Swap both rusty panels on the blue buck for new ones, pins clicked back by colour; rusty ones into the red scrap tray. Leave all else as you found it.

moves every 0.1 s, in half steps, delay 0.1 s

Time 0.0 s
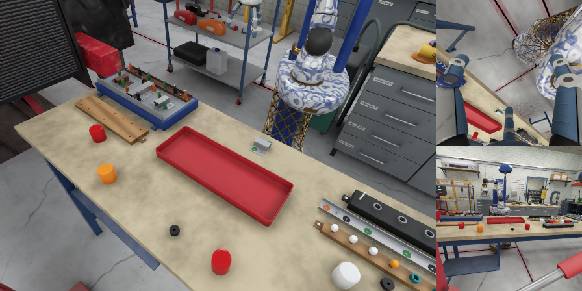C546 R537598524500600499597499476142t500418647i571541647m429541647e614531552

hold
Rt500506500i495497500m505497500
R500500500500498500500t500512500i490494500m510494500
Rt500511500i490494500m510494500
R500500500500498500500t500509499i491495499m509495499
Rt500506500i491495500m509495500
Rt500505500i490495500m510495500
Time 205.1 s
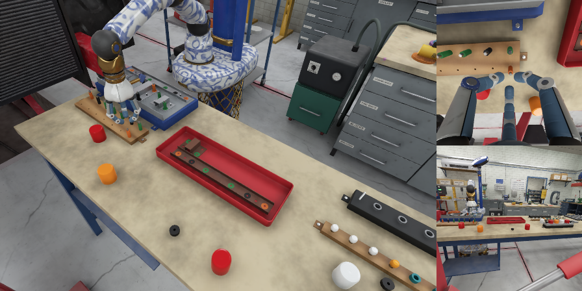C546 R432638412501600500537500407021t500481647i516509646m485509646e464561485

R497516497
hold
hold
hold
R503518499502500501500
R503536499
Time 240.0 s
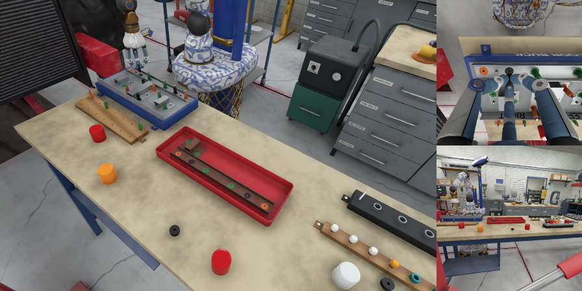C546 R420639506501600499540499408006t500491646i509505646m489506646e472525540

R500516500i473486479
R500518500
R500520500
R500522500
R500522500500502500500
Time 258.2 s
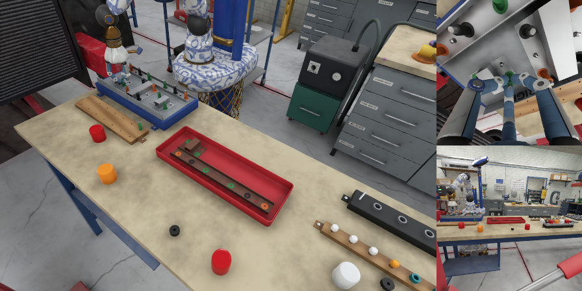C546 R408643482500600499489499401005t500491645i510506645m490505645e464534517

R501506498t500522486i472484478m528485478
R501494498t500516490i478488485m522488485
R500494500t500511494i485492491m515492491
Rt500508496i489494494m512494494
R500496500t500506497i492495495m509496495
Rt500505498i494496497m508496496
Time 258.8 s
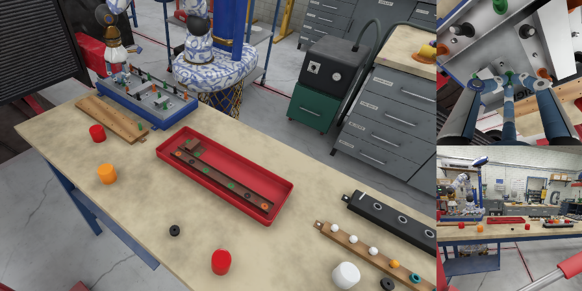C546 R408643482501600499489499401007t500489646i510506646m490505646e464533517

Rt500504499i496498498m505497498
Rt500502499i498499499m502499499
R500496500500498500500t500500499i500500499m500500499
R500484500t500499499i500501499m499501499
R501468498t500499500i501501500m499501500
R506454489500496500500t500498500i502501500m498501500
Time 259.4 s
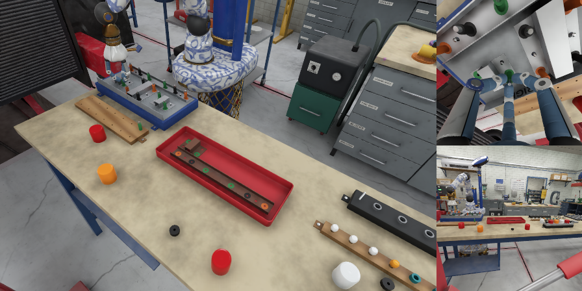C546 R408639482500600499490499401011t500487646i512507645m488506646e465532519

R514452473500490500500t500495500i503502500m497502500
R527468442500484500500i503502500m497502500
R540486415500482500500i502501501
R547498402500480500500t500498501i502501501m498502501
R550500399500478500500e515522452
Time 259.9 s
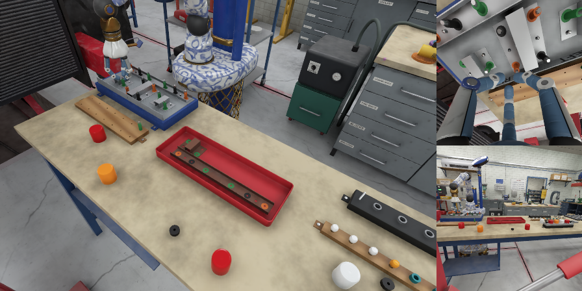C546 R416632466500600500504500400020t500482646i515509646m485508646e469533516

R549502396498478499500
R548502398498480499500
R548500400498480499500
R550500401498480499500
R547504402498480499500
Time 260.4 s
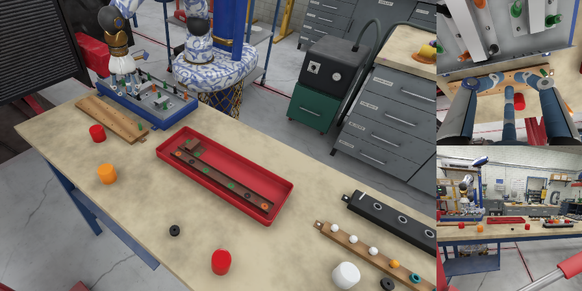C546 R430632439501600500523500403021t500481647i516509646m484509647e471541502

R544508410498480499500
R537520426497480501500
R526532443497482501500
R513536469498488499500
R507530487498492499500
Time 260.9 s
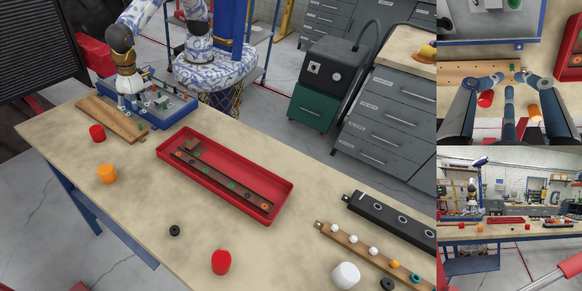C546 R439638421501600500538499408021t500481647i516509646m484509647e472551491

R501514498
hold
R499500502500500500500
hold
R500502500
R500510500
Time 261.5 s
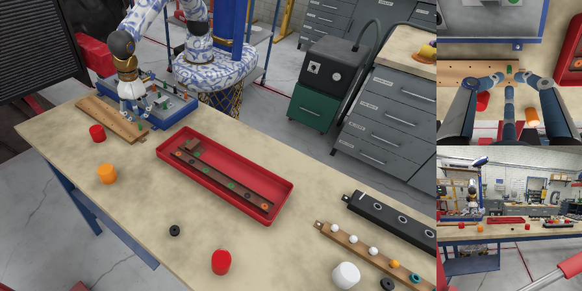C546 R439640421501600499540499408021t500481647i516509646m484509647e471551491

R500522500
R501532503e504512489
R501536503e505514487
R502532501
R500522500
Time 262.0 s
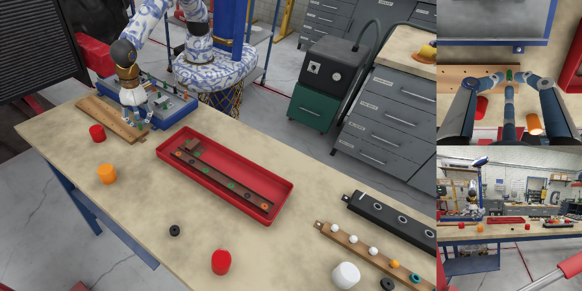C546 R439648421501600499540499408021t500481647i516509646m484509647e472554488

R500512500
hold
hold
hold
R500498500500498500500t500506500i496498500m505497500
hold
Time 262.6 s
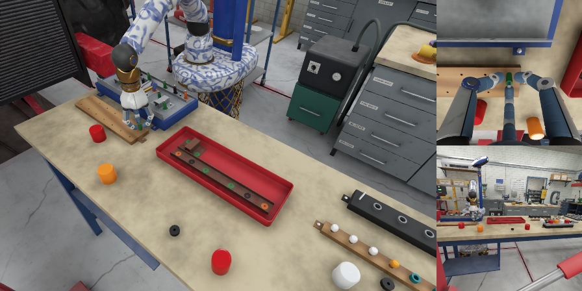C546 R439649421501600499541499409019t500483647i515509647m485509647e472555488

R500498500500498500500t500506500i496497500m505497500
Rt500506500i496497500m505497500
Rt500506500i496497500m505497500
Rt500502499i498499499m502499499
Rt500507496i491495495m509494494
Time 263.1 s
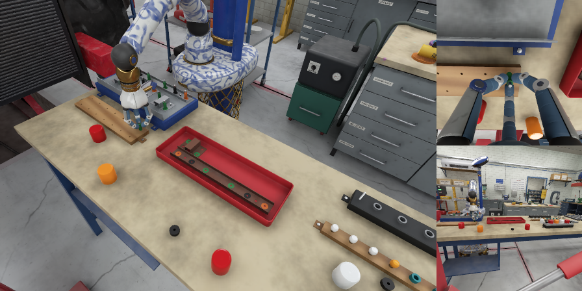C546 R439649421501600499541499409009t500489648i512507648m489507648e472554488

R500498500t500513492i485491490m516490489
R499482502t500516490i481489487m520488486
R499462502t500515491m519489487
R500440500500496500500
R498426506502492501500
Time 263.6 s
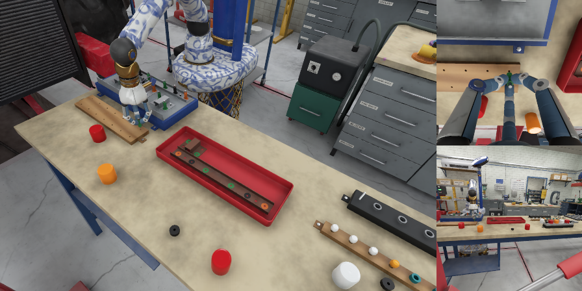C546 R439642421501600499542499409006t500490646i510506646m490506647e472552490

R486420527502486501500
R473426554501482498500
R459450581501482498500
R451480597500484500500
R449496603502484501500
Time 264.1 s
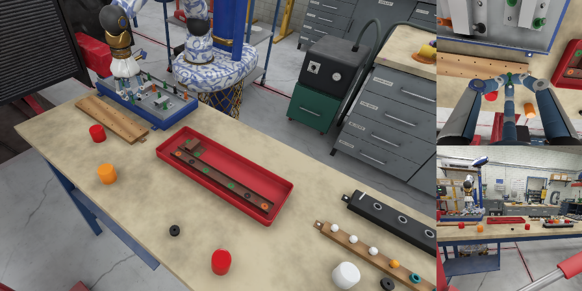C546 R431627437501600499555499417006t500490646i510506646m490506647e470540504

R448500607502484501500
R448500605502484501500
R448500605502486501500e494474549
R448500605503486499500
R449498603503484499500
